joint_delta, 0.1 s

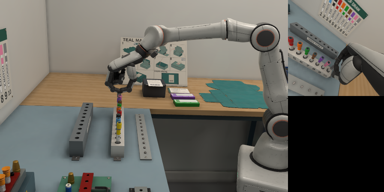R joints -4 14 86 5 49 -41, 721 113 113, 5 2 -100, 92 38 5, 0, tips 24 57 152, 27 72 154, 10 63 94, -14 59 84, -31 58 76. Torso joints 337. Camera 268 1184 514, 29 -90 -33, -95 -32 6

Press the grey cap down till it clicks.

R499503508502493499500t504522489i504480489m500500498r500501497l500501498 T499
